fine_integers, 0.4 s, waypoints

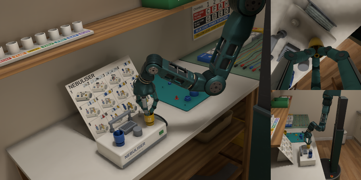R 294 348 147, -5 -1 -100, -94 -35 5, 8, tips 0 -10 152, 12 7 152, -12 7 152. Base. Camera -641 886 827, 78 -41 -47, -52 -84 -13
29393,34761,14662,25460,-17756,-491,815,0,-1017,15233,1170,675,15217,-1164,672,15204,0,0,0

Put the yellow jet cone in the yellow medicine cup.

29445,34684,14550,25461,-17756,-491,1695,0,-1661,15251,1658,955,15240,-1666,960,15245,-2,0,1
